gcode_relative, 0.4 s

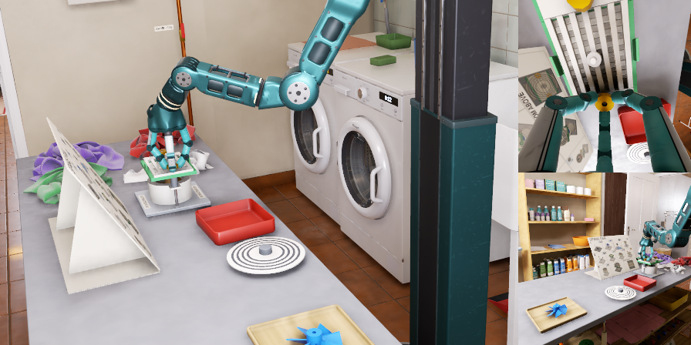R 539 -172 945, 0 -1 -100, -83 55 0, 24, tips 0 -20 152, 18 10 151, -18 10 151. Base. Camera 625 1482 1514, -17 -92 -35, -98 21 -7

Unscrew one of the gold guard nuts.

G91 G1 X-0.3 Y0.2 Z-0.6 A0.0 B0.1 C-25.3 S28.9
M100 (thumb) 0.0 -6.9 2.1
M100 (index) 8.1 4.8 2.9
M100 (middle) -7.5 4.1 2.9
